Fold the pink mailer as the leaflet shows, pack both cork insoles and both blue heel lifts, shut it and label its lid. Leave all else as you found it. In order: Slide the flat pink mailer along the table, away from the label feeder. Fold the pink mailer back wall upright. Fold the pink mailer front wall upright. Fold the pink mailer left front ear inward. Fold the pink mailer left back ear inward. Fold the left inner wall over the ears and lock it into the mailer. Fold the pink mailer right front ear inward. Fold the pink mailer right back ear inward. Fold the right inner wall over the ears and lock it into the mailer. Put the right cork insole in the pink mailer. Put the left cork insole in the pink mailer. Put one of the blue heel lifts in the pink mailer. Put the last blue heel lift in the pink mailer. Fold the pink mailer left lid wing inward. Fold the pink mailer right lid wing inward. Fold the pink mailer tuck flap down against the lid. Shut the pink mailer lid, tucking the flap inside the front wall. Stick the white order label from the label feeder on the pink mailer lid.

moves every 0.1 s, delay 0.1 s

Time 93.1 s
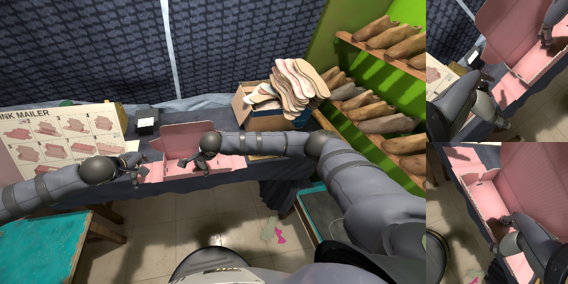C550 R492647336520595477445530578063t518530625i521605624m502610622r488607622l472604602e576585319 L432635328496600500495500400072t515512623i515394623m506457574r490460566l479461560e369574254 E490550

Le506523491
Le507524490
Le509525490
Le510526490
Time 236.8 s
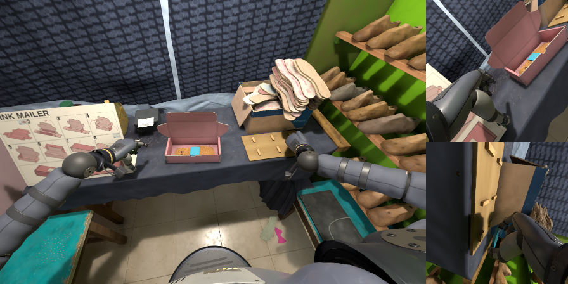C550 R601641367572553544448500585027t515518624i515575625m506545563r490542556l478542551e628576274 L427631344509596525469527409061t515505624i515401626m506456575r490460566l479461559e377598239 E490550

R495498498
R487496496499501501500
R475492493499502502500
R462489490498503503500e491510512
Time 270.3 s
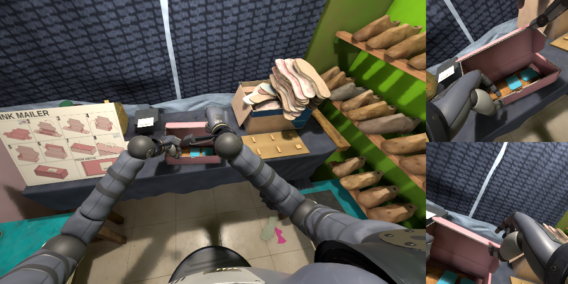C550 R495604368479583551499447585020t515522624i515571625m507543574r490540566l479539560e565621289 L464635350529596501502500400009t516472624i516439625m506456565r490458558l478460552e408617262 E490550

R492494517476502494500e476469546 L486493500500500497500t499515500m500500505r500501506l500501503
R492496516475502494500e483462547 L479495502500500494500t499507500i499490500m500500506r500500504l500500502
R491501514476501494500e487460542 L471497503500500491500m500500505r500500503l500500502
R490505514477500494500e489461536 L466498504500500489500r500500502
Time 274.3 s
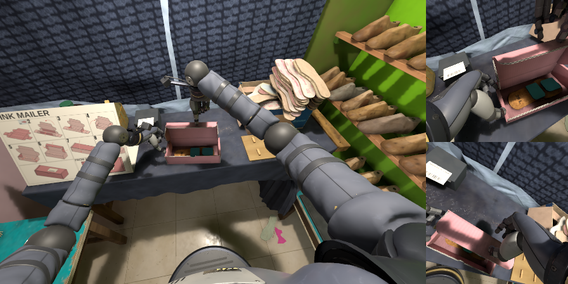C550 R484612377499595470498530595021t515522624i515571626m507543574r490540566l479539560e548582323 L448637364547588497503496400033t512486624i516420625m506456574r490460566l479461559e403612266 E490550

R500508498 Lt503501500
R500509497
R500510495501500500500t501501501
R500510494503500500500t501502501 Li498498500
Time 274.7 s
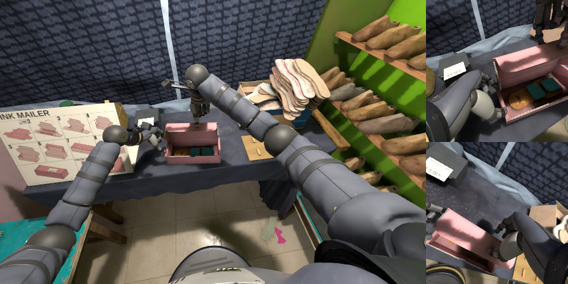C550 R484615375499595469498531595021t515521624i515571626m507543574r490540566l479539560e549584322 L448637364547588498503496400033t515487625i516421626m506456574r490460566l479461559e403612266 E490550

R500510494504500500500
R500511493504500500500
R500511492503500500500
R500511492
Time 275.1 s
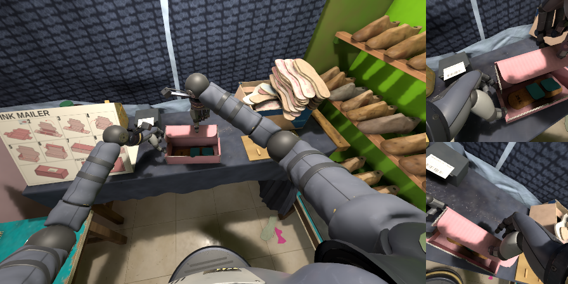C550 R484618372499597474498526597020t515522625i515571626m507543574r490540566l479539560e552589320 L448637364547588498503496400034t515487625i515420625m506456574r490460566l479461559e403612266 E490550

R500510492t501502499e507505497 Li499498500
R500510492e508502499
R500511493e509502499
R500512492501500500500e508504498
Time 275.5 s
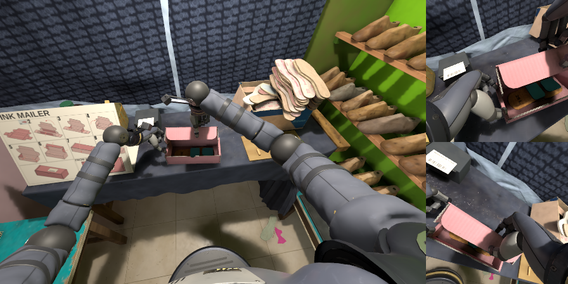C550 R484621368499597475498525597021t515522624i515572626m507543574r490540566l479539560e554590320 L448637364547588498503496400034t515487624i515420625m506456574r490460566l479461559e403612266 E490550

R500513492502500500500t500502500e508507496 Li498498501
R501514492503500500500t500502500e508509495
R500514492505500500500e509510494
R500515492508500500500
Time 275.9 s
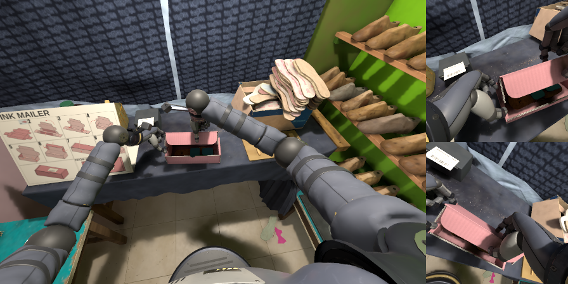C549 R484625365499598481498519598024t515520625i515573626m507543574r490540566l479539560e558593318 L448637364547588498503496400034t515487624i515420626m506456574r490460566l479461559e403612266 E490550

R501514494509500500500t501508499i501493499m500500499r500500499l500500499 L501510499
R501513494507500500500t501509499i501491499m500500497r500500497l501500498
R501513495503500499500l501500497
R500510498m500500497r500500497 Li499497500
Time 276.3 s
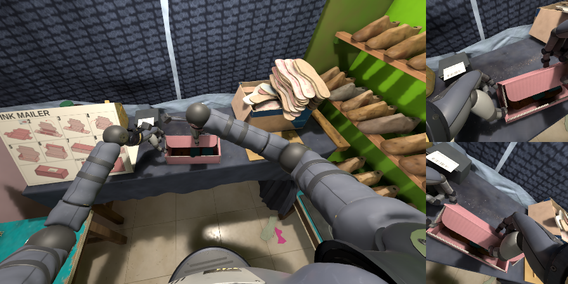C549 R484627363498600493498507600021t515521625i515571625m507544572r490540564l479539558e561596316 L448637364547588498503496400034t515487624i515420626m506456574r490460566l479461559e403612266 E490550

Ri500494499m500500497r500501498l500501498
Rm500500497r500501498l500501498 Li499497499
R500507500499500500500m500500497r500501498
R501508498502500500500t501507499i501496500m500500497r500500497l500501498 L501510499498501501500
R501510496505501500500t501506499i501498500r499501498
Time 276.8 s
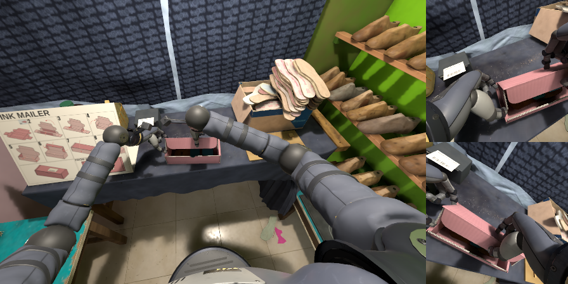C550 R484627363498600494498506600021t515521625i515571625m507544568r490541561l479540555e561596316 L448637364547588498503496400034t515487624i515420625m506456574r490460566l479461559e403612265 E490550

R501512494507501500500t500505499m500500499 L500509499499501500500
R500514493509500500500i500498500m500500501 L500509499499500500500i499498501
R500514493510500500500t500507499i500496500r500500501l500500501 L501509500499500500500
R500514494510500500500t501510498i501494499l501500500 Li499499501
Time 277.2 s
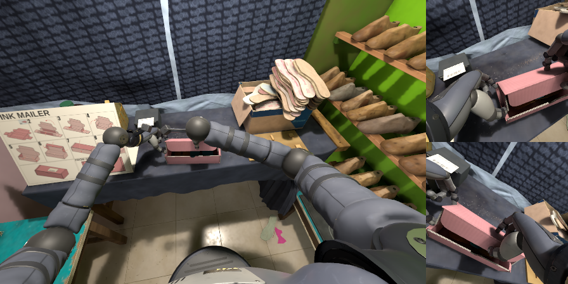C549 R484630361498600508498492600023t515520625i515572625m507544567r490542559l478541554e564600313 L448637363547588500502499400034t515487624i515419625m506456574r490460566l479461559e403613265 E490550

R500513496510500499500r500500499
R501512497509500499500i501493499m500500499
R501513497508500500500l500500499
R500513497507500500500t501508499r500501500 Lt500499500
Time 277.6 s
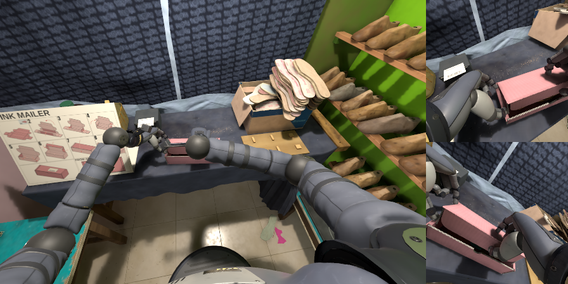C549 R484633359498597524498476597022t515522624i515573625m507544567r490541559l479541554e566603310 L448637364547588500502499400034t515487624i515420625m506456574r490460566l479461559e403613264 E490550

R500512498506500500500m500500501r500500501l500500501e503503497
R500510498504500500500
R501508500
Lt500498500
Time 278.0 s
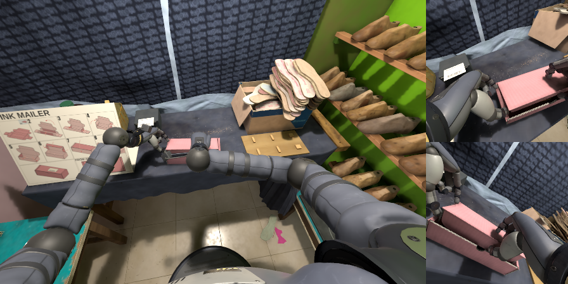C550 R484635358497594534498466594021t515523624i514573625m507544568r490541560l478541555e567604309 L448637364547588500502499400034t515487624i515420625m506456574r490460566l479461559e403613264 E490550

hold
hold
R501505500495500499500t500503500i501496500
R501505499490500499500t499500500i500499500
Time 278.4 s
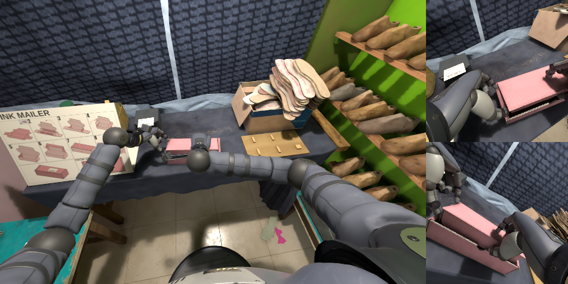C549 R484635357497595532498468595021t515523625i515574625m507544568r490541560l478541555e567604309 L448637364547588500502499400034t515487624i515420625m506456574r490460566l479461559e403613264 E490550

R501505498486500499500t500498500i500501500
R502505498485500499500t500497500i500501500
R502505499487500499500t500496500i500501500
R502505500490500499500t500492500i500503500m500500502r500500501l500500501 L501509499i500497500
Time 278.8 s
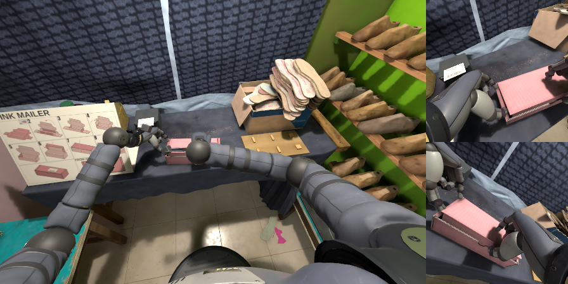C550 R485636356498599517498483599027t515520625i515579626m507544568r490541560l478541555e566603310 L448637363547588500502499400034t515487624i515420626m506456574r490460566l479461559e403613264 E490550

R501506501491500500500i500503500m500500504r500500502l500500502
R501507501492501500500m500500505r500500503
R501508502493501499500i500502500l500500502
R501509502493500499500m500500503r500500502 Li499498500
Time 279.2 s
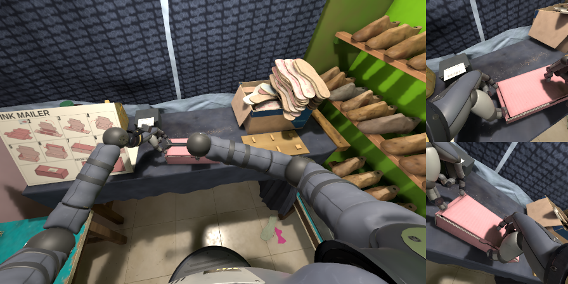C550 R485637355498600505498495600035t515513625i515582625m507544572r490541563l478541557e565603310 L448637363547588500502499400033t515486624i515419625m506456574r490460566l479461559e403613264 E490550

R501508503493500500500r500500502l500500501
R501508502495500500500l500500501
R501509502496500499500
R501510501r500499501l501499501
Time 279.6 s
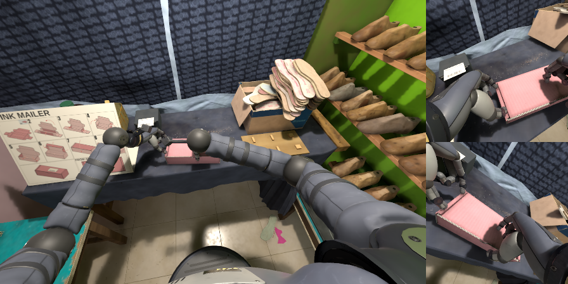C549 R485637355497600500498500600035t515513625i515582625m507544574r490541565l478540558e564603311 L448637363547588500502499400033t515486624i515419625m506456574r490460566l479461559e403613265 E490550

hold
Rr500499501 Li499499500
Rl500499501 Lt500500499
Li499500501
Ri501501501 L501508501t500501500
R502505501 L500504500
R503499501 L499499500
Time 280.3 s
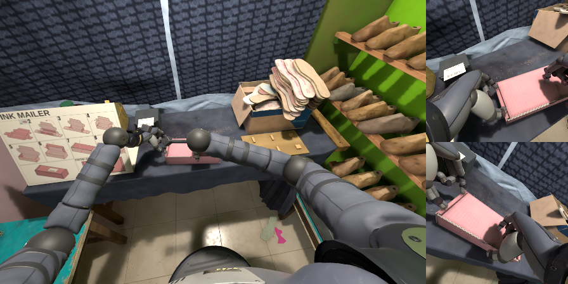C549 R485637355498600500498500600035t515513625i515582625m507544574r490540566l478539560e564603311 L448637364547588500502499400033t515486624i515419626m506456574r490460566l479461559e403613265 E490550

R503492502 L497493501
R504484502e503490507 L496487499499500501500
R509481501499495499500i499497500 L495485492503502504500i501501499
R515484501499488497500 L492488484507504509500
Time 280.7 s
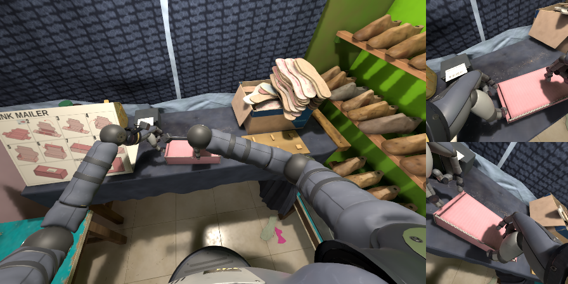C550 R486634354498600498498502600036t515513625i516583626m507544574r490540566l478539560e565601311 L447634362546589498502497400034t515487624i514419626m506456574r490460566l479461559e402611264 E490550

R524487503499480495500 L489491475512506515500
R531487505499474493500 L487492467516507519500
R534487505500471493500 L487494462518506520500
R532489505501472493500 L488495462519505519500
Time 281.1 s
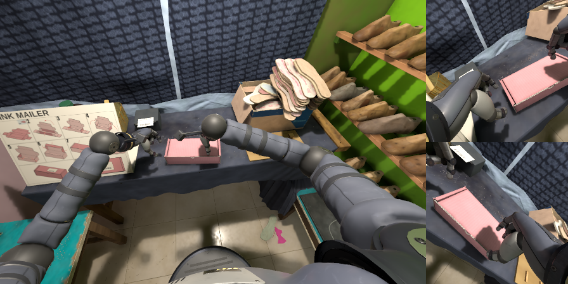C550 R498627356508600498467505594034t515513625i515580626m507544574r490540566l478539560e581592312 L441629351524596514491517402034t515487624i515420625m506456574r490460566l479461559e391611248 E490550

R525492504501478494500 L491496470516504515500
R517495503501484496500 L494498480511502510500
R508498503 L496500491505501505500
R503500502500497500500 L499501497
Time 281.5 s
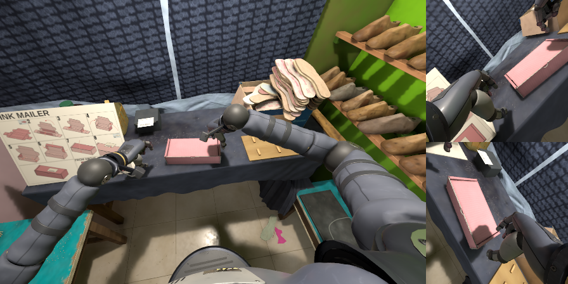C550 R508624358515599503441507580034t515513625i515580626m507544574r490540566l478539560e590588311 L437628340507594534482534408034t515487624i515420625m506456574r490460566l479461559e387610235 E490550

L500500500500500500500
hold
R500501499 L500500500
hold
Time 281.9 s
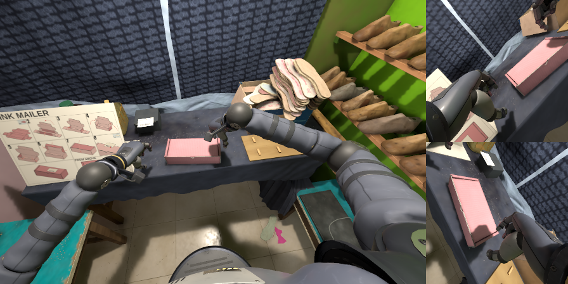C550 R508624358515599503440507580034t515513625i515580626m507544574r490540566l478539560e591588311 L436628340506594534482534408034t515487624i515420625m506456574r490460566l479461559e387610235 E490550

R500501499
R500501498
hold
hold
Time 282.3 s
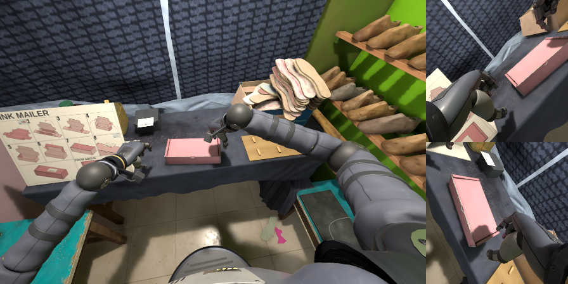C550 R508624358515599503440507580034t515513625i515580626m507544574r490540566l478539560e591588311 L436628340506594534482534408034t515487624i515420625m506456574r490460566l479461559e387610235 E490550

hold
Ri501501500m500500501
Rt500494501i501508501m499501512r500499505l501500501
Rt500485501i503517501m498514535r499501525l501498514
Rt500479499i505521499m497537547r497526550l499510538
Rt500481497i505517497m498557538r497554550l494542547
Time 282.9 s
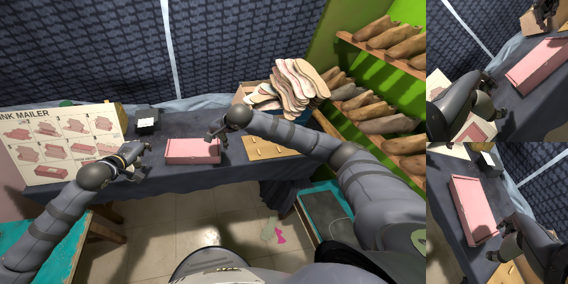C550 R508624358515599503440507580053t515503626i517593627m505548598r490538581l479537567e591588311 L436628340506594534482534408034t515487624i515420625m506456574r490460566l479461559e387610235 E490550

Rm499544518r498564530l492564529
Rm500526502l494553507
Rm500513499r501518499
Rr500507499l501508496
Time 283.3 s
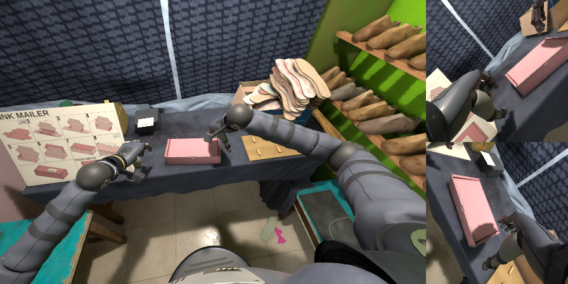C550 R508624358515599503440507580096t515488623i521606624m504600625r487602622l472597606e591588311 L436628340506594534482534408034t515487624i515420625m506456574r490460566l479461559e387610235 E490550

Rl500505498
hold
Rl500501500
Rl500501499 L501500501t500492500i500508500
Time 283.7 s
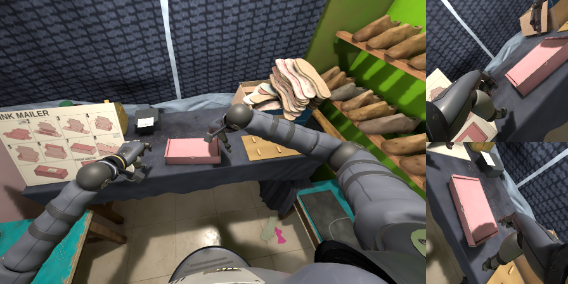C550 R508624358515599503440507580096t515488623i521606624m503606625r487606622l472603603e591588311 L436628340506594534482534408034t515487624i515420625m506456574r490460566l479461559e387610235 E490550

L502498502502498501500t500488500i500512500
L505497505504496502500i500512500
R500500500 L508495509505494504500t500497500i500504500
L510494513507493505500t501492498i501509498m500500499r500500499l500500499
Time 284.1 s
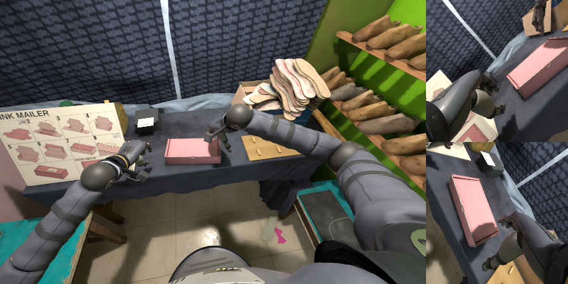C550 R508624358515599503440507580096t515488623i521606624m503606625r487607622l473601604e591588311 L438627343502592538486538409017t515476624i515431625m506456574r490460566l479461559e392614237 E490550

L511492516509491506500t500499500i500502500m500500501r500500501l500500501
L512492518509489506500t500497500i500503500e533520514
L513492520509488507500t500501501i500498501m500500501r500500501l500500501e537519516
L512492521510487507500t501485496i502514496m500500498r500500498l500500498e538517516
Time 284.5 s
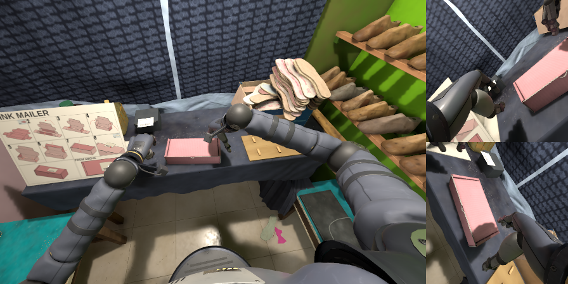C550 R508624358515599503440507580096t515488623i521606624m503606625r487607622l473601604e591588311 L443623351487586549495549413013t515473624i516434625m506456575r490460567l479461560e406622243 E490550

L510493521510488507500t500499500i500501500m500500499r500500499l500500499e537513515
L507494521509489506500t500493498i500507498m500500499e534510515
L504496520507490505500t499506502i498493502m500500501r500500501l500500501e528506514
L500499519506491505500e522503513
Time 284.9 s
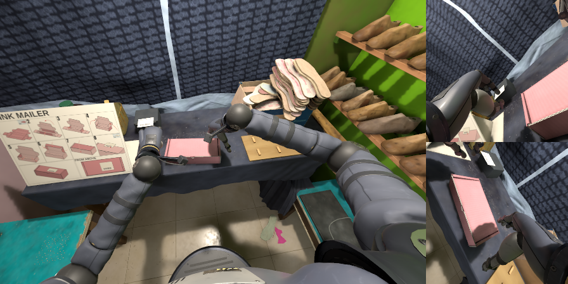C550 R508624358515599503440507580096t515488623i521606624m503606625r487607622l473601604e591588311 L445620360471578556505560420004t515467623i516440624m506456573r490460566l479461559e420627249 E490550

L495503520506492504500e515501511
L490508522505493503500
L485512524505494503500e500495514
L481514525505494502500e493492516
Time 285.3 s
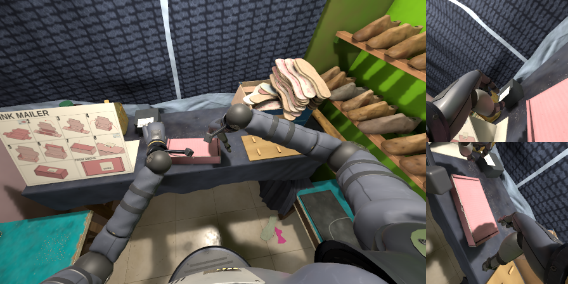C550 R508624358515599503440507580096t515488623i521606624m503606625r487607622l473601604e591588311 L442622368462572558509565425010t515471624i515435625m506456574r490460566l478461560e425627253 E490550

L478516525505494502500e495493515
L479517523504494502500e501495513
L481516520503495502500e502495513
L485513517503496502500e497493513
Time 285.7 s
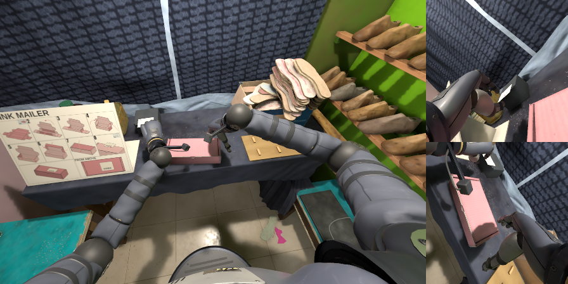C550 R508624358515599503440507580096t515488623i521606624m503606625r487607622l473601604e591588311 L432630380454567558514571431011t515471624i515435625m506456574r490460566l478461560e424623261 E490550

L489509512e493493511
L492505506501499500500e494495507
L496503502
L499500500
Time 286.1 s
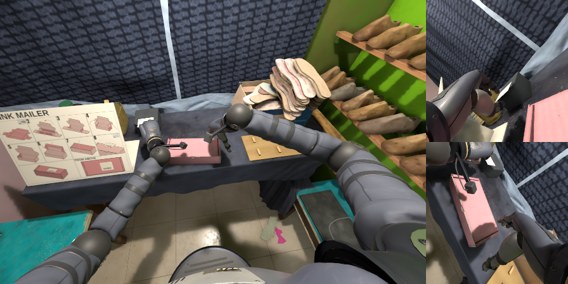C550 R508624358515599503440507580096t515488623i521606624m503606625r487607622l473602604e591588311 L428633383452565559515572432011t515471624i515435625m506456574r490460566l478461560e422621264 E490550

hold
hold
L500500500
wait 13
L498503505
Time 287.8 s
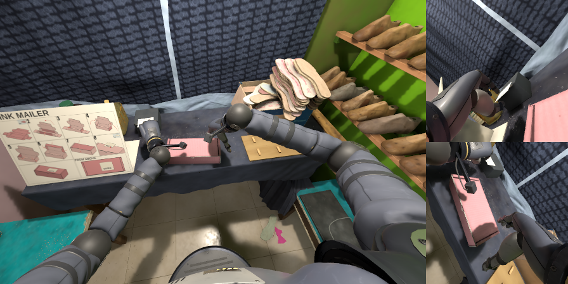C550 R508624358515599503440507580096t515488623i521606624m503606625r487607622l472602603e591588311 L429633383452565559515572432011t515471624i515435625m506456574r490460566l478461560e422621264 E490550

L495505511
L494507516
L494507519
L494504519
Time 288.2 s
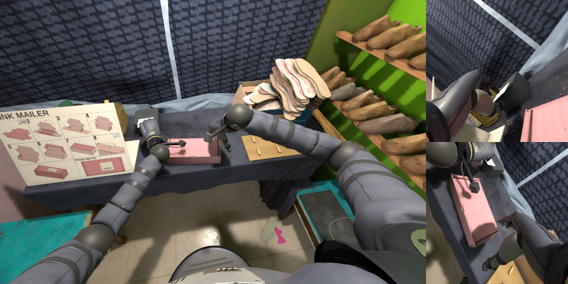C550 R508624358515599503440507580096t515488623i521606624m503606625r487607622l472603603e591588311 L426635389452565559515572432011t515471624i515435625m506456574r490460566l478461560e423619269 E490550

L494501516
L496500512
L498500510
hold
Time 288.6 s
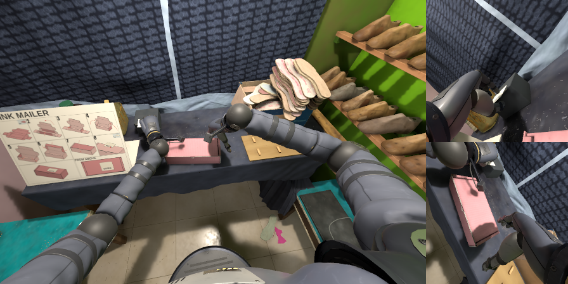C550 R508624358515599503440507580096t515488623i521606624m503606625r487607622l472603603e591588311 L425636395452565559515572432011t515471624i515435625m506456574r490460566l478461560e425616274 E490550

hold
hold
L499500500
hold
hold
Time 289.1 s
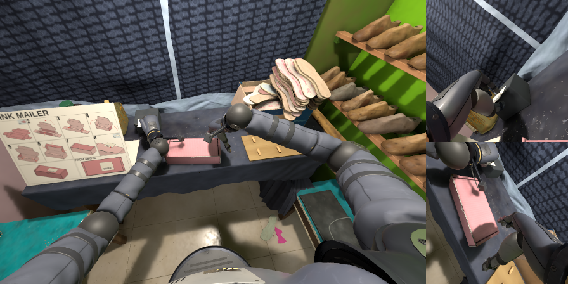C550 R508624358515599503440507580096t515488623i521606624m503606625r487607622l472603603e591588311 L424636396452565559515572432011t515471624i515435625m506456574r490460566l478461560e425616274 E490550

hold
Lt500499500
Lt500495500i500504500
hold
L500499500t500495500i500504500
Lt500496500i500504500
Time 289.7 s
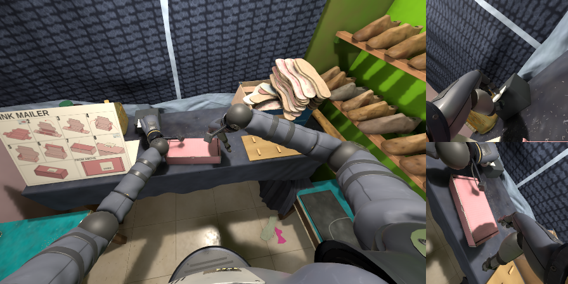C550 R508624358515599503440507580096t515488623i521606624m503606625r487607622l472603603e591588311 L424636396452565559515572432005t515467624i515438625m506456574r490460566l478461560e425616274 E490550

Lt500496500i500504500
Lt500496500i500505500
Lt500496500i500505500
Lt500496500i501505500
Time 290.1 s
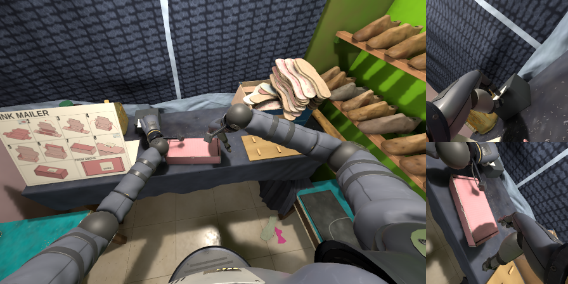C550 R508624358515599503440507580096t515488623i521606624m503606625r487607622l472603603e591588311 L424636396452565559515572432000t515463624i516442625m506456574r490460566l478461560e425616274 E490550

Lt500496500i500500499
Lt500495500i500499500
Lt501497498i501506498m500500499r500500499l501500499
Lt500496498i501508498m500500497r500500497l501500497
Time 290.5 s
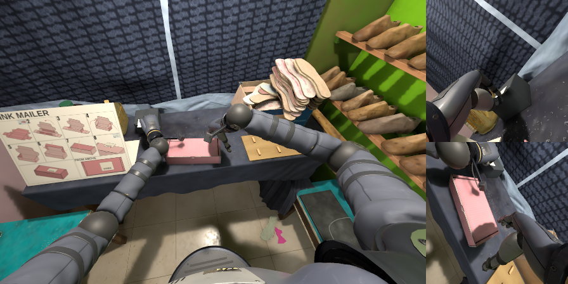C550 R508624358515599503440507580096t515488623i521606624m503606625r487607622l472603603e591588311 L424635396452565559515572432000t515459625i516443625m506456574r490460566l478461560e425616274 E490550

Li501509498
L501500499m500500497r500500497
L501499499t500496499m500500497r500500497l500500498
Lm500500497l500500498
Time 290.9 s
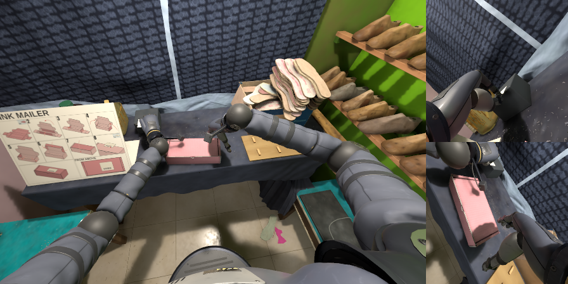C550 R508624358515599503440507580096t515488623i521606624m503606625r487607622l472603603e591588311 L424635396452565559515572432000t515458624i516445626m506456571r490460563l479461557e425616274 E490550

L500499499m500500497r500499497l500499498
L500498500m500500497
Ll500499499
Lr499499499l500499499
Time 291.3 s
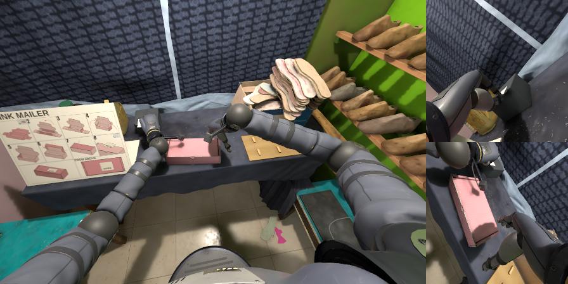C550 R508624358515599503440507580096t515488623i521606624m503606625r487607622l472603603e591588311 L424635396452565559515572432000t515458624i516446626m506456567r491459560l479460555e425616274 E490550

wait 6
Lt501496499
hold
hold
hold
hold
hold
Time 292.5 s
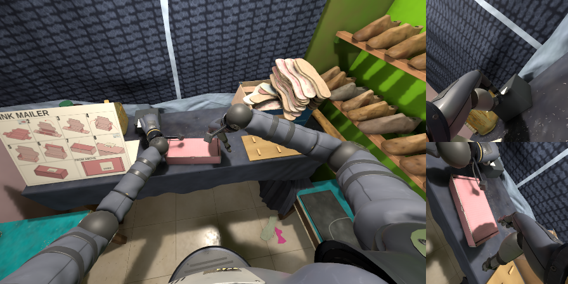C550 R508624358515599503440507580096t515488623i521606624m503606625r487607622l472603603e591588311 L424635396452565559515572432000t515458624i516446626m506456566r490458559l478459554e425616274 E490550

hold
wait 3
L501499499
hold
hold
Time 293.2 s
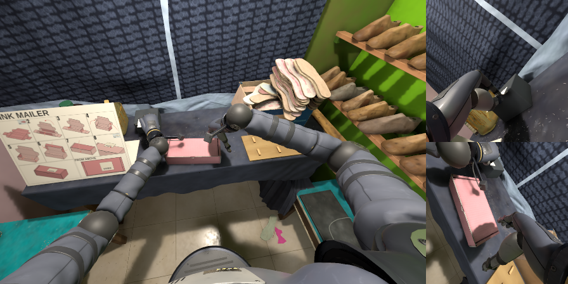C550 R508624358515599503440507580096t515488623i521606624m503606625r487607622l472603603e591588311 L424635396452565559515572432000t515458624i516446626m506456566r490458559l478459554e425616274 E490550

hold
hold
hold
hold
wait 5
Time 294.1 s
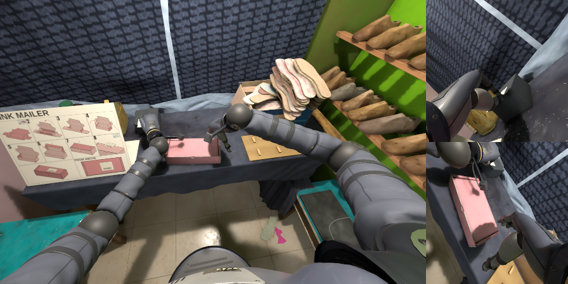C550 R508624358515599503440507580096t515488623i521606624m503606625r487607622l472603603e591588311 L424635396452565559515572432000t515458624i516446626m506456566r490458559l478459554e425616274 E490550

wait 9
R500500500t500514502i500492501m501492500r500492500l500493504 L500496500
R499500501t500518502i500488501m501488500r500488500l500490505 L499493501
R498500502i500488501m500488500l500490505 L498488501
R497500503t500511500i500488500m500488500r500489500l500490503 L497486502t501494498
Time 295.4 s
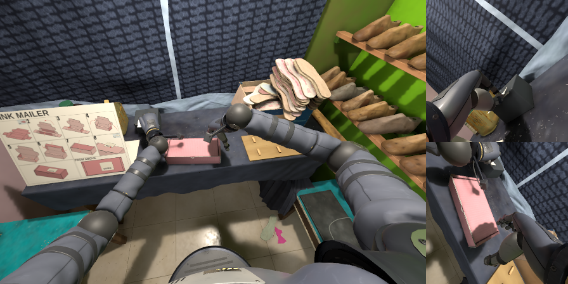C550 R507624358515599503440507580081t515501625i521596625m504597625r487597622l472595607e590588311 L424633396452565559515572432000t515459624i516447626m506456566r490458559l478459554e425616274 E490550

R497500504t500504500i500490500m500489500r500489500l500496502 L495484504
R497500504t500504500i500496500m500495500r500496500l500496501 L494482506
R497500504i500497500m500495500r500496500 L494480507501500501500
R497500504t501507500m499500500r500498500 L495479506i500503499
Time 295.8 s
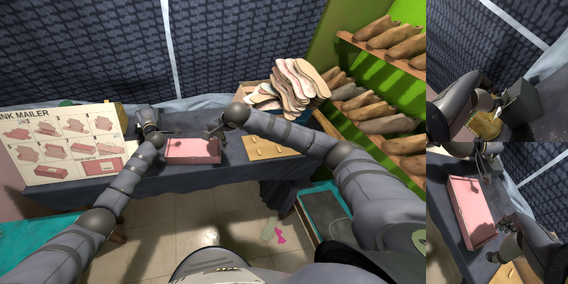C550 R506624360515599503440507580063t515509625i521586626m504587625r487588622l472588609e588588312 L421625399452565559515572433000t515460624i517449625m506456566r490458559l478459554e423614277 E490550

R497500504t500501500m500498500 L495482503t501495499i500502500e493493505
R496500504t500506500i500496500m500498500 L497478502m500500501r500500501l501501501
R497500503t500497500i500499500m500499500 L499479501
L501483499t501495498
